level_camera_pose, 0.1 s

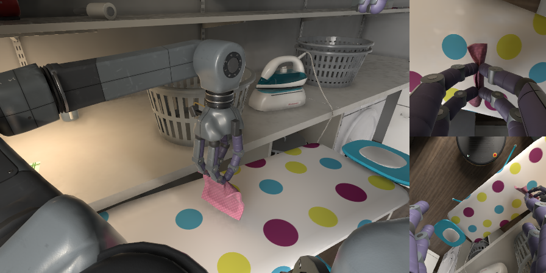R 319 -1 379, 0 100 0, -98 0 19, 151, tips 22 -87 176, 22 87 176, -22 87 176, -22 -87 176. L 30 366 497, 0 100 0, 73 0 68, 0, tips 22 10 176, 22 -9 177, -22 -7 177, -22 11 176. Camera 464, 0 47 88, 100 1 0
R580500345500600500402500519151t500500500i500500500m500500500r500500500 L507592374500600500573500568000t500500500i500500500m500500500r500500500

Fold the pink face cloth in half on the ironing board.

L508586375500600500573500568000t500485493i500522489m500521489r500480491
